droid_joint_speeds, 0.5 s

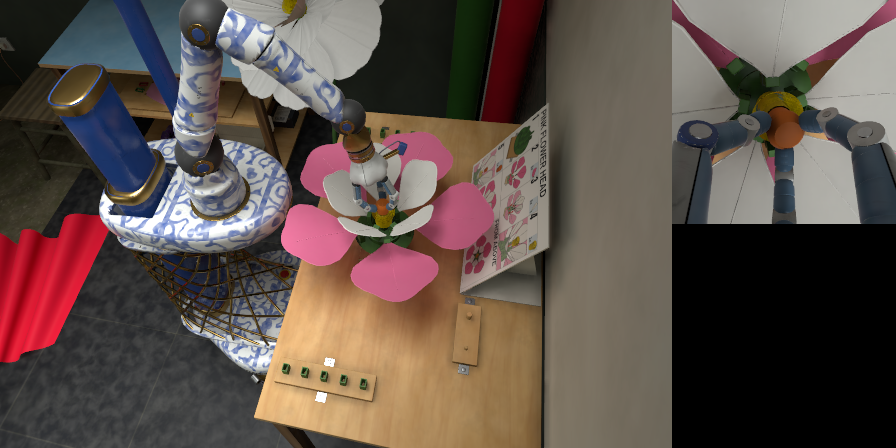R joints -31 15 -27 124 -5 28 95, 485 10 953, 27 -13 -95, 7 -99 15, 27, tips 0 -21 146, 19 12 146, -18 11 146. Torso joints 525. Base. Camera 635 -702 1933, -21 53 -82, 97 21 -11

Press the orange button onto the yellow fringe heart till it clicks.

[0.01, 0.04, 0.01, 0.01, 0.02, -0.04, -0.01, 0.92, 0.000, 0.010, -0.006, -0.012, -0.007, -0.012, 0.012, -0.008, -0.012, -0.001, 0.000, 0.000, 0.000]
